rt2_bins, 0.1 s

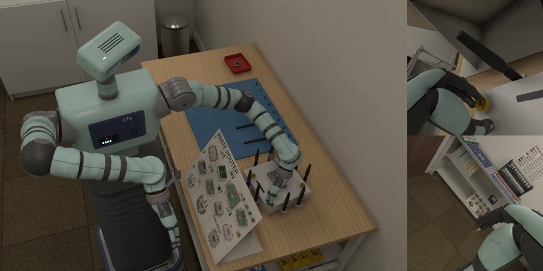R 476 41 349, 0 0 -100, 100 0 0, 81, tips 13 -10 103, 18 89 104, 3 90 105. L 354 508 65, 7 4 -100, -56 83 0, 30, tips 13 -19 104, 17 -62 105, 3 -60 105. Base. Camera 1029 -121 1405, -61 28 -74, 40 92 2

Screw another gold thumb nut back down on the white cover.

0 128 128 128 128 128 128 0 128 128 128 128 128 128 128 128 128 122 126 128 128 128 128 164 128 128 128 128 128 128 128 128 128 128 128 128
